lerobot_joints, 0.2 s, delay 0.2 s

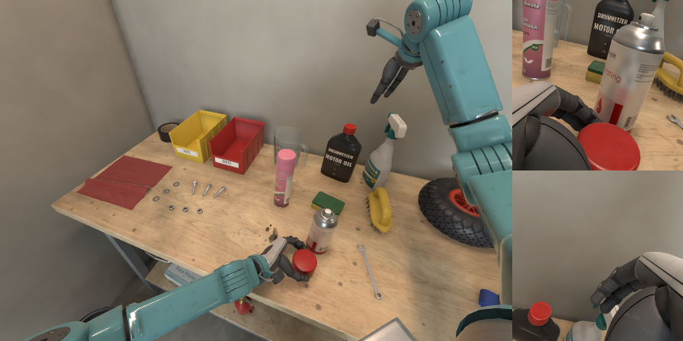R joints 61 55 -13 87 28 -108 60, 505 -556 374, 22 9 -97, 40 -92 0, 54, tips 15 12 124, 21 82 125, 5 82 126. L joints 48 -3 -95 71 22 -15 95, 321 -259 31, -38 -72 -59, -89 46 0, 66, tips 15 -7 124, 21 -87 125, 4 -88 125. Torso joints 436. Camera 109 -33 601, 70 -30 -66, -39 -92 0
{"right_j1.pos": 61.2, "right_j2.pos": 55.4, "right_j3.pos": -12.8, "right_j4.pos": 87.5, "right_j5.pos": 28.0, "right_j6.pos": -108.2, "right_j7.pos": 59.6, "right_grip.pos": 57, "right_thumb_x.pos": 14.8, "right_thumb_y.pos": 12.3, "right_thumb_z.pos": 124.1, "right_index_x.pos": 20.9, "right_index_y.pos": 81.5, "right_index_z.pos": 125.2, "right_middle_x.pos": 4.6, "right_middle_y.pos": 81.9, "right_middle_z.pos": 125.5, "left_j1.pos": 47.9, "left_j2.pos": -3.2, "left_j3.pos": -95.1, "left_j4.pos": 70.8, "left_j5.pos": 21.8, "left_j6.pos": -14.9, "left_j7.pos": 94.5, "left_grip.pos": 69, "left_thumb_x.pos": 15.4, "left_thumb_y.pos": -6.7, "left_thumb_z.pos": 124.2, "left_index_x.pos": 20.9, "left_index_y.pos": -87.3, "left_index_z.pos": 125.4, "left_middle_x.pos": 4.3, "left_middle_y.pos": -88.3, "left_middle_z.pos": 125.2, "t1.pos": 435.7}

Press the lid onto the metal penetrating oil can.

{"right_j1.pos": 61.2, "right_j2.pos": 55.4, "right_j3.pos": -12.8, "right_j4.pos": 87.5, "right_j5.pos": 28.0, "right_j6.pos": -108.2, "right_j7.pos": 59.6, "right_grip.pos": 57, "right_thumb_x.pos": 15.0, "right_thumb_y.pos": 12.3, "right_thumb_z.pos": 124.1, "right_index_x.pos": 21.1, "right_index_y.pos": 81.7, "right_index_z.pos": 125.2, "right_middle_x.pos": 4.7, "right_middle_y.pos": 81.8, "right_middle_z.pos": 125.6, "left_j1.pos": 47.9, "left_j2.pos": -3.2, "left_j3.pos": -95.1, "left_j4.pos": 70.8, "left_j5.pos": 21.8, "left_j6.pos": -14.9, "left_j7.pos": 94.6, "left_grip.pos": 48, "left_thumb_x.pos": 15.4, "left_thumb_y.pos": -17.9, "left_thumb_z.pos": 124.2, "left_index_x.pos": 20.9, "left_index_y.pos": -80.5, "left_index_z.pos": 125.4, "left_middle_x.pos": 4.3, "left_middle_y.pos": -84.1, "left_middle_z.pos": 125.2, "t1.pos": 435.7}
